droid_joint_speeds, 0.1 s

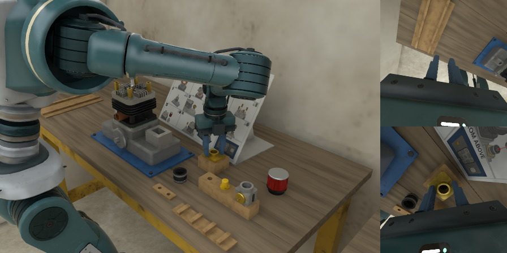R joints 77 43 -107 97 76 -66 -2, 440 -205 57, 0 0 -100, 87 -49 0, 38. L joints 104 99 -99 115 -89 95 -150, 315 471 261, 1 -1 -100, 23 -97 1, 22. Torso joints 436. Base. Camera -237 -821 619, 61 65 -46, 73 -69 0

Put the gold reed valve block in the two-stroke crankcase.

[0.00, 0.00, 0.00, 0.00, 0.00, 0.00, 0.00, 1.00, 0.00, 0.00, 0.00, 0.00, 0.00, 0.00, 0.00, 0.80, 0.000, 0.000, 0.000, 0.00]
